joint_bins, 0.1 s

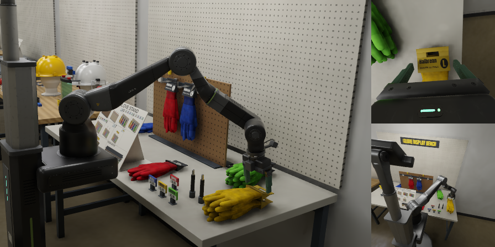R joints 36 71 51 9 50 -41, 605 -442 85, 19 1 -98, 0 -100 -1, 103. Torso joints 535. Base. Camera -533 -1518 718, 57 78 -25, 81 -58 4

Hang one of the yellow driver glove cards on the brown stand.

128 131 128 128 126 127 240 128 128 128 128
